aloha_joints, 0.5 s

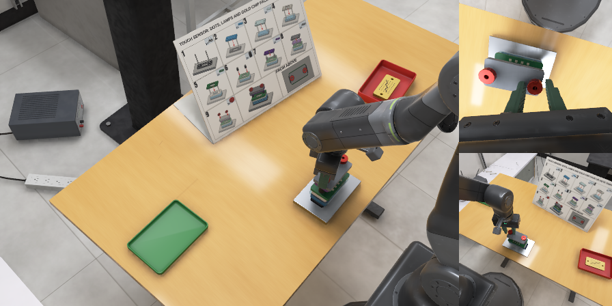R joints 2 24 112 0 44 -21, 401 -75 898, -1 0 -100, -33 94 0, 32. Torso joints 421. Base. Camera 133 565 1863, 40 -45 -80, -75 -66 0
[0.028, 0.418, 1.956, -0.004, 0.772, -0.366, 0.29, 0.421, 0.000, 0.000, 0.000]

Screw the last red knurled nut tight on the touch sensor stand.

[0.030, 0.417, 1.957, -0.004, 0.770, -1.545, 0.29, 0.421, 0.000, 0.000, 0.000]
